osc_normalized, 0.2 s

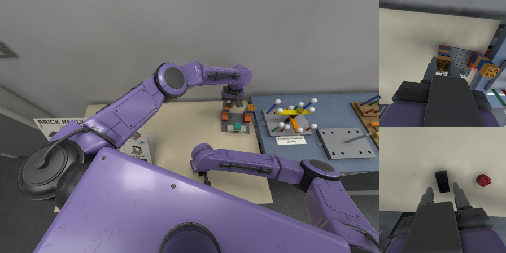R 239 14 59, 1 0 -100, 62 -78 1, 50. L 592 -18 106, 0 0 -100, 28 -96 0, 30. Base. Head 20 64. Camera 107 21 757, 41 15 -90, 34 -94 0

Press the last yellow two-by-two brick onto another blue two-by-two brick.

[0.000, 0.000, 0.000, 0.000, 0.000, 0.000, -0.07, 0.000, 0.001, -0.038, 0.000, 0.000, 0.000, 0.97, 0.000, 0.000, 0.000, 0.000, 0.000]
